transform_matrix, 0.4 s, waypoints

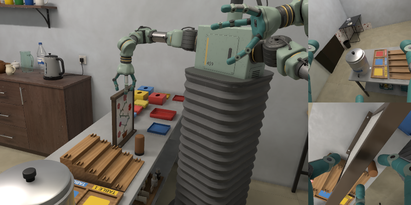R 308 -433 307, 4 -2 -100, -50 86 -3, 71, tips 0 -45 147, 36 22 146, -36 22 146. L 422 210 657, 74 -61 -29, -59 -79 15, 142, tips 0 82 147, 71 -41 147, -71 -41 147. Base. Camera 1033 602 694, -63 -69 -34, -75 66 4
right matrix: -0.863 -0.503 0.038 0.308 -0.504 0.863 -0.018 -0.433 -0.024 -0.034 -0.999 0.307; gripper: 0.071; thumb: 0.000 -0.045 0.147; index: 0.036 0.022 0.146; middle: -0.036 0.022 0.146
left matrix: 0.325 -0.591 0.738 0.422 -0.059 -0.792 -0.608 0.210 0.944 0.154 -0.292 0.657; gripper: 0.142; thumb: 0.000 0.082 0.147; index: 0.071 -0.041 0.147; middle: -0.071 -0.041 0.147
base: 0.000 0.000 0.000

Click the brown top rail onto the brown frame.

right matrix: -0.864 -0.503 0.016 0.289 -0.503 0.864 -0.010 -0.418 -0.009 -0.017 -1.000 0.373; gripper: 0.073; index: 0.038 0.023 0.146; middle: -0.038 0.023 0.146
left matrix: 0.324 -0.591 0.738 0.422 -0.058 -0.791 -0.608 0.210 0.944 0.154 -0.291 0.656
